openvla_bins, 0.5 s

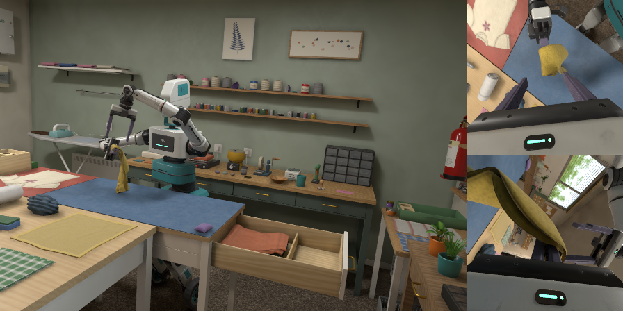R -641 -21 1799, 47 10 -88, 29 -96 5, 5. L -626 -101 1781, -32 93 20, 87 19 46, 95. Base. Camera 724, 8 -98 -17

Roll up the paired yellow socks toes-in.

133 125 127 150 133 68 1 128 128 128 128 128 128 189 128 128 128
